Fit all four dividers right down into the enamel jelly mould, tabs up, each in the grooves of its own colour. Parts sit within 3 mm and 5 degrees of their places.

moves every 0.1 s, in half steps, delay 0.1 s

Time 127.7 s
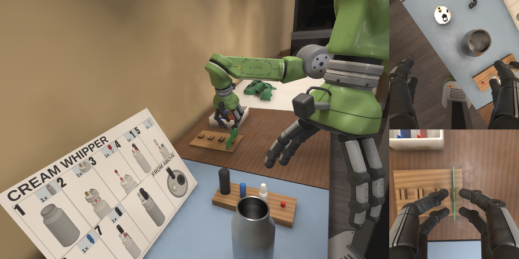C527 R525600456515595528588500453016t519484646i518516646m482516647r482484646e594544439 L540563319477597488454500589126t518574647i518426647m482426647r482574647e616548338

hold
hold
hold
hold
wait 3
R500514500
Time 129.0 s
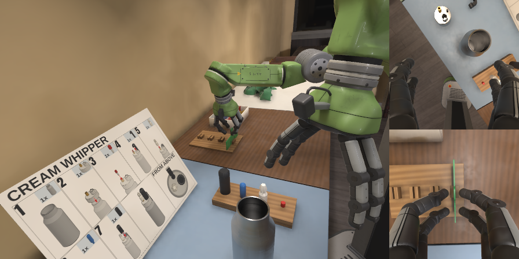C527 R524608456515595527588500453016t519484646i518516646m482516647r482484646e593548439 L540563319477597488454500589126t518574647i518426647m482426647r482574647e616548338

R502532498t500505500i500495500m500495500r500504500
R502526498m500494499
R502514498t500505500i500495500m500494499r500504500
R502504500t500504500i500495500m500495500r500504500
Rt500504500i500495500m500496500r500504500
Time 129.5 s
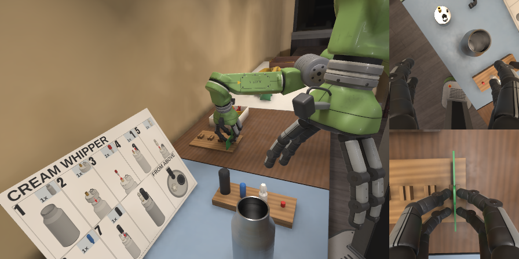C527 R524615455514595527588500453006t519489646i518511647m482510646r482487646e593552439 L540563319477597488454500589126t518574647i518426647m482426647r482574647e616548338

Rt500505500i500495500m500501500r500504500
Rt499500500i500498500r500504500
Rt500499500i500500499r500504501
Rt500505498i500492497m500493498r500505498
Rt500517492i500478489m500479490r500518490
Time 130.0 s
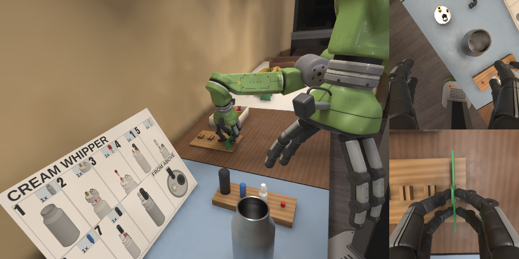C527 R524615455514595527588500453001t518491647i518508647m482510647r482492647e593552439 L540563319477597488454500589126t518574647i518426647m482426647r482574647e616548338

Rt500525486i500466479m500467480r500531479
Rt500526484i500463474m500465476r500534475
Rr500534476
Rm500466477r500533477
hold
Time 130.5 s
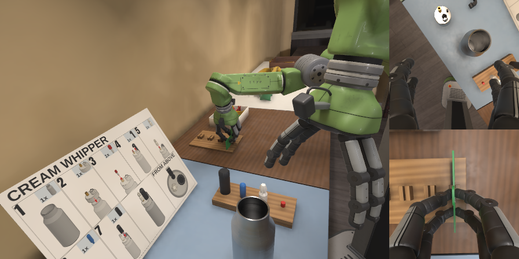C527 R524616455514595527588500453000t518494646i518506646m482507646r482494645e593552439 L540563319477597488454500589126t518574647i518426647m482426647r482574647e616548338

R502494500
R502482500
R502466500
R502444500
R504428502
R506422521500496500500
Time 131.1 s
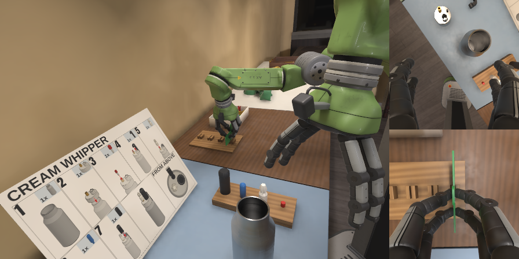C527 R524609456514595527588501453000t518494646i518506646m482507646r482494645e593549439 L540563319477597488454500589126t518574647i518426647m482426647r482574647e616548338

R509426539500490498500
R509452543500470498500
R509480543502450498500e526510506
R512496553504440498500e538528507 Le498498500
R515498567504438500500
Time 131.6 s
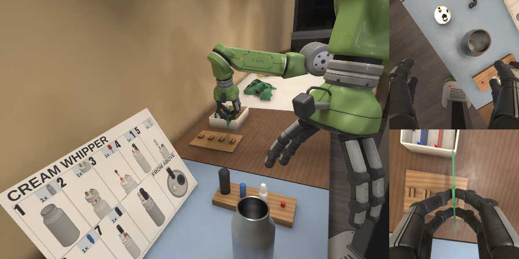C527 R525594464508595529596500473000t518494646i518506646m482507646r482494645e597544441 L540563319477597488454500589126t518574647i518426647m482426647r482574647e616548338

R516498575504438500500
R518500578504438500500
R516500575504438502500
R516498577504438502500
R516498577504438502500r500532478
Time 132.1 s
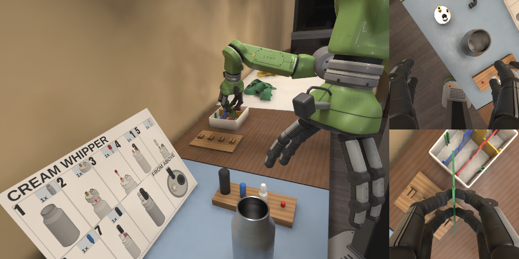C527 R528594484490594531595500530000t518494646i518506646m482507646r482494645e608548444 L540563319477597488454500589126t518574647i518426647m482426647r482574647e616547338

R516500575504438504500
R515498569504438504500
R513500561504440502500
R512504555504448502500
R510512547502460502500
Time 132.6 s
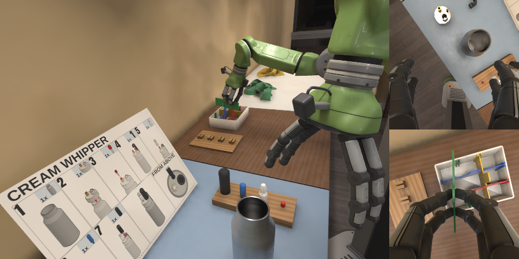C527 R531594503472593522564501577000t518494646i518506646m482507646r482494645e612549447 L540563319477597488454500589126t518574647i518426647m482426647r482574647e616547338

R507522535500478502500
R506528521
R506520506
hold
hold
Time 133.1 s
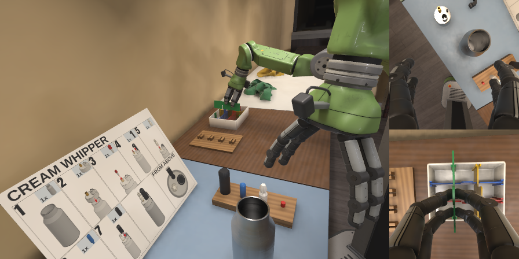C527 R532600511467593516548501588000t518494646i518506646m482507646r482494645e611550451 L540563319477597488454500589126t518574647i518426647m482426647r482574647e616547338

R502496498502500500500
R502498500
hold
R502498500500500502500i500463473r500532479
R502500498500500504500
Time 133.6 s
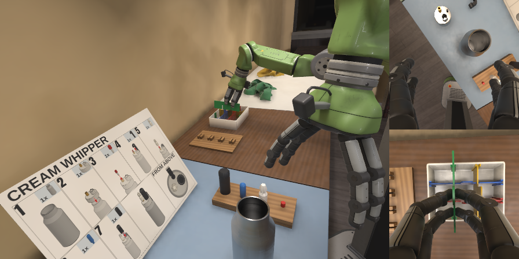C527 R532600511467593517548501588000t518494646i518506646m482507646r482494645e611550450 L540563319477597488454500589126t518574647i518426647m482426647r482574647e616547338

R502504498502500506500
R502504498
R502506496502500504500
R502506498502500504500
R504508498502500504500
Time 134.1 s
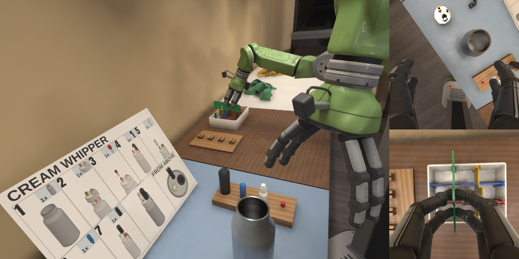C527 R532601511464592518548502588000t518494646i518506646m482506646r482494646e613551449 L540563319477597488454500589126t518574647i518426647m482426647r482574647e616547338

R502508500
R502510498
R502508498
R504508498
R504506498
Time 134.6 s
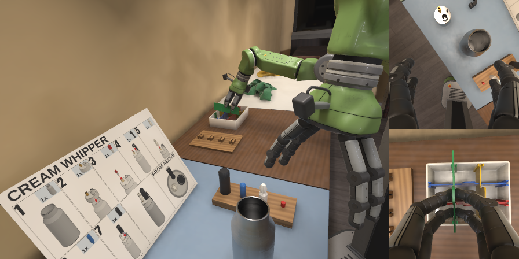C527 R532604511462591519548502588000t518494646i518506646m482506646r482494646e614553448 L540563319477597488454500589126t518574647i518426647m482426647r482574647e616547338

R506504498r500531480
R506500496
R506500496498500498500
R502500498496500494500
R500502502495500492500
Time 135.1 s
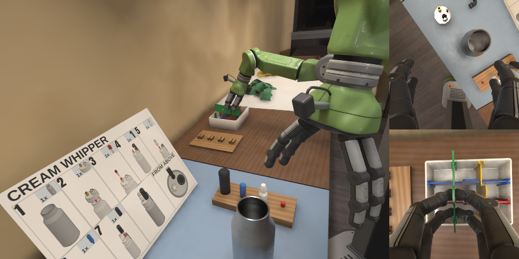C527 R533606510463591518548502588000t518494646i518506646m482506646r482494646e614553448 L540563319477597488454500589126t518574647i518426647m482426647r482574647e616547338

R496504502496500494500
R498506502498500496500
R500506502
R500506500
R500508500500500500500
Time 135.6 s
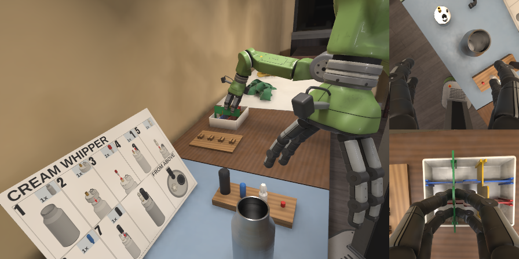C527 R532607511468593516548502588000t518494646i518506646m482506646r482494646e611552451 L540563319477597488454500589126t518574647i518426647m482426647r482574647e616547338

R500512500
R500516502
R500518502
R500498502
R498496502
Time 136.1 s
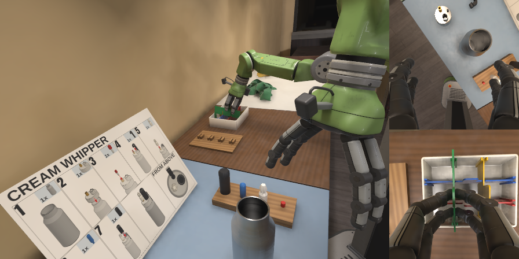C527 R532609511467593516548502588000t518494646i518506645m482506646r482494646e611553451 L541563319477597488454500589126t518574647i518426647m482426647r482574647e616547338

hold
hold
hold
hold
R500498502500500500500
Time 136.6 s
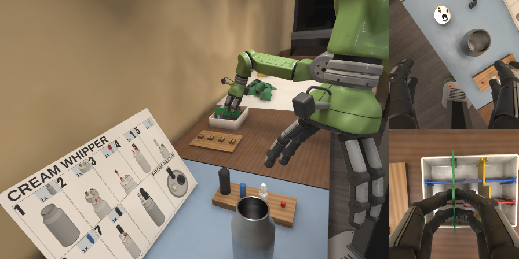C527 R532609511468594515548502588000t518494646i518506646m482506645r482494646e611553451 L540563319477597488454500589126t518574647i518426647m482426647r482574647e616547338

R498496502498500498500
R498496502498500496500
R498496502498500496500
R498498502498500496500
R500502502498500496500
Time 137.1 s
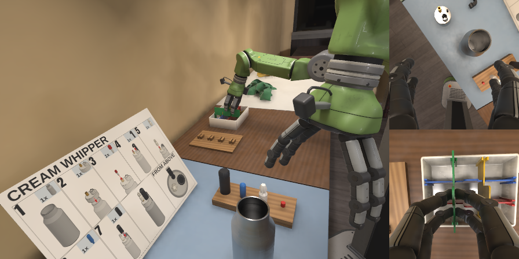C527 R532608511471595514548502588000t518494646i518506646m482506645r482494646e609552452 L540563319477597488454500589126t518574647i518426647m482426647r482574647e616547338

R500506502
R500510500
R500510500
R500508500
R500508500
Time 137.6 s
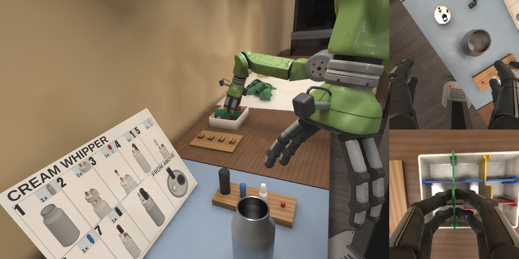C527 R532611511473595513548502588000t518494646i518506646m482506645r482494646e608552453 L540563319477597488454500589126t518574647i518426647m482426647r482574647e616547338

R500510500
R500510500
R500508502
R500508502
R500508502t500526484r500531481
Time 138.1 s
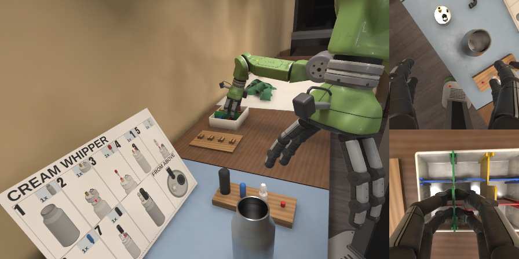C527 R532613511473595513548502588000t518494646i518506646m482506645r482494646e608553453 L540563319477597488454500589126t518574647i518426647m482426647r482574647e616547338

R500510500
R500510500
R500510502
R500510502
R500508500
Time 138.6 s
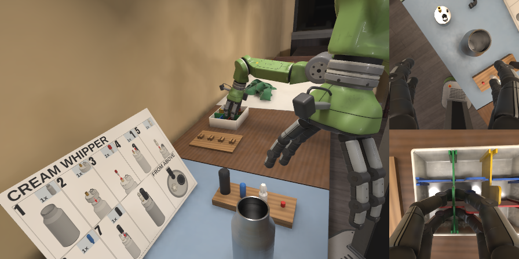C527 R532616511473595513548502588000t518494646i518506646m482506645r482494646e608554453 L540563319477597488454500589126t518574647i518426647m482426647r482574647e616547338

R500506500
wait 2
R500500502t500519489i500472483m500475485r500522488
R500498502t500506497i500491496m500492496r500507497
Rt500499500i500501500m500501500r500499500
Rt500499500i500501500m500501500r500499500
Rt500499500i500501500m500501500r500499500
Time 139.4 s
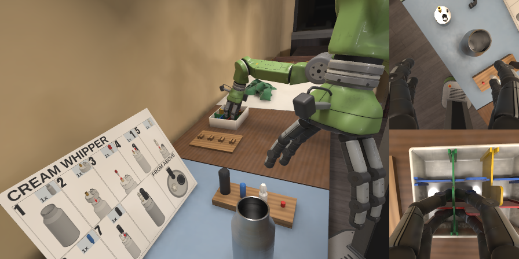C527 R532617511473595513548502588000t518492646i518508646m482508646r482492646e608554453 L540563319477597488454500589126t518574647i518426647m482426647r482574647e616547338

Rt500498500i500501500m500502500r500498500
Rt500494500i500506500m500506500r500494500
R504496498t500493500i500508500m500508500r500492500
R504482498i500506500m500508500r500492500
R504464498m500504500r500496500
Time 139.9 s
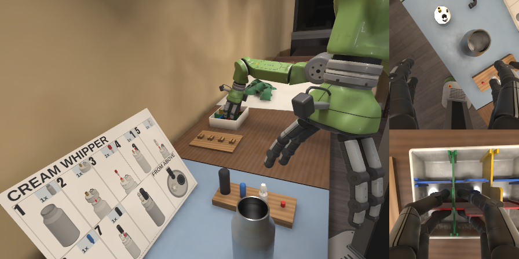C527 R532617511473595513548502588013t518485646i518514646m482514646r482486646e608554453 L540563319477597488454500589126t518574647i518426647m482426647r482574647e616547338

R502440498m500501500r500499500
R502422496t500497500i500504500m500503500r500497500
R504414480t500491500i500509500m500508500r500492500e502482494
R507416464t500489500i500511500m500511500r500489500e507492488
R506424452e507502485 Le498498500
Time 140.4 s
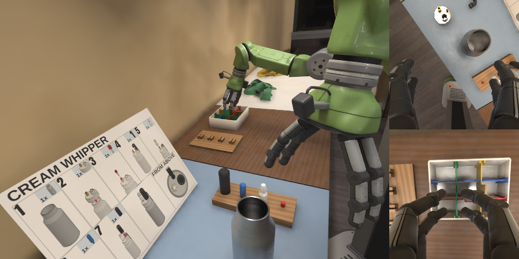C527 R532599509472595514548501588027t518478646i518521646m482522646r482478646e608550452 L540563319477597488454500589126t518574647i518426647m482426647r482574647e616547338

R506436446t500496500i500505500e507506485 Le500496500
R506452454
R504468468
R503484484
hold
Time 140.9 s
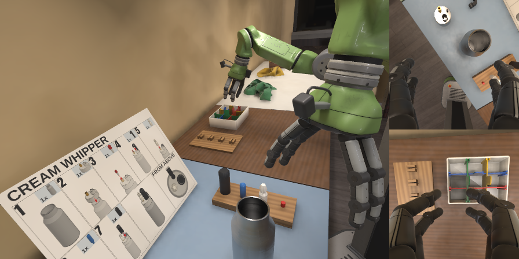C527 R533586498472595514548501588040t518472647i518528647m482528646r482472646e611550448 L540563319477597488454500589126t518574647i518426647m482426647r482574647e617547338

hold
hold
hold
hold
hold
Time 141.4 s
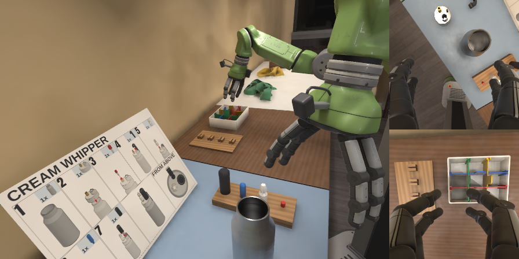C527 R533586498473595513548502588040t518472647i518528647m482528646r482472646e611550448 L540563319477597488454500589126t518574647i518426647m482426647r482574647e617547338

hold
hold
hold
hold
hold
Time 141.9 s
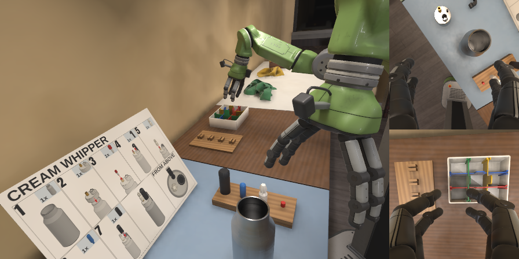C527 R533586498473595513548502588040t518472647i518528647m482528646r482472646e611550448 L540563319477597488454500589126t518574647i518426647m482426647r482574647e617547338

done
